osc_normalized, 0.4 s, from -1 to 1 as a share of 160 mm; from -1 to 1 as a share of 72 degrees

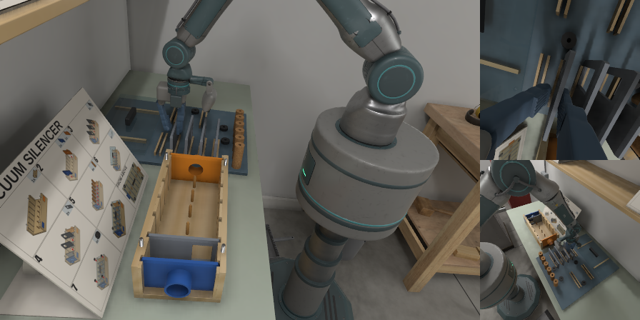R 590 -34 84, 0 0 -100, -99 -12 0, 18. Base. Camera 353 820 621, 2 -81 -58, -98 -12 14

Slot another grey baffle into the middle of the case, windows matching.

[-0.001, 0.002, -0.004, 0.000, 0.000, 0.000, 1.00, 0.000, 0.000, 0.000]
